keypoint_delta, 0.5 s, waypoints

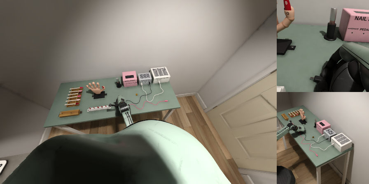R -221 836 428, -50 86 7, 15 0 99, 0, tips 23 41 128, 25 67 131, 8 53 78, -13 50 70. Base. Head 25 56. Camera 834, 0 83 56, 100 0 0

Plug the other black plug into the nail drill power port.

R501473500500500501500500501t501510496i502489494m500502496r500501497 B500500500
